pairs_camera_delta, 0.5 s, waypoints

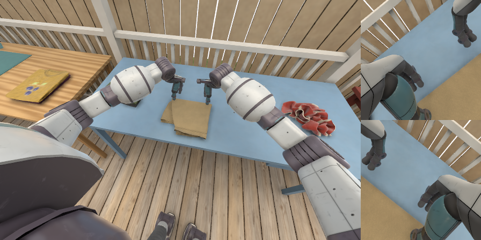R 170 -139 863, -2 68 73, 8 -73 68, 55, tips 21 20 153, 30 96 155, 6 96 154. L -25 -169 887, -4 68 73, -35 68 -65, 55, tips 21 -20 153, 30 -96 155, 6 -96 154. Base. Head 22 55. Camera 1507, 0 -57 -82

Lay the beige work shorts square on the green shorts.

R: position x=-1 y=+35 z=+43 rotation rx=+0.3 ry=+0.1 rz=+0.0 grip=-1 thumb thumb_x=+0 thumb_y=+0 thumb_z=+0 index index_x=+0 index_y=+0 index_z=+0 middle middle_x=+0 middle_y=+1 middle_z=+0 | L: position x=+1 y=+31 z=+41 rotation rx=+0.3 ry=+0.0 rz=+0.0 grip=-1 thumb thumb_x=+0 thumb_y=-1 thumb_z=+0 index index_x=+0 index_y=+0 index_z=+0 middle middle_x=+0 middle_y=-1 middle_z=+0 | base forward=+0 left=+0 turn_left=+0.0 | head pan=-0.1 tilt=+0.0
